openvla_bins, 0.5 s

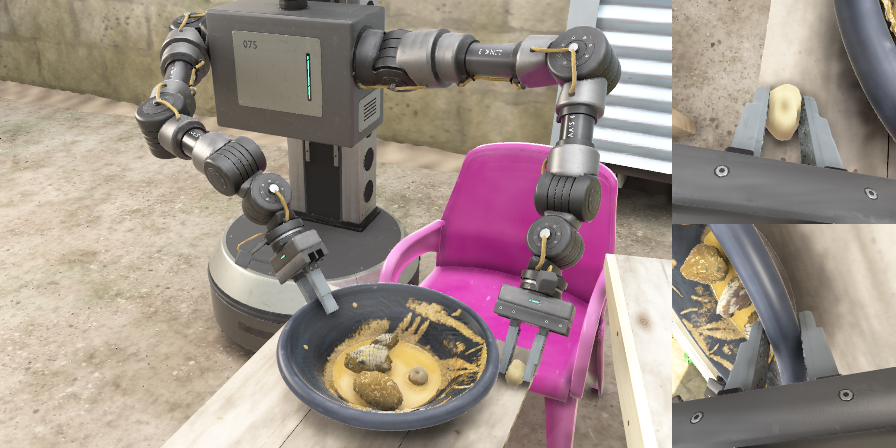R -18 139 1097, 48 87 -15, -44 38 81, 26. L 276 224 1024, -33 93 -13, -85 -23 47, 25. Camera 1101, -2 -88 -47

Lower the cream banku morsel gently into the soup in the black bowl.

128 128 128 128 128 128 2 124 90 108 136 126 122 58
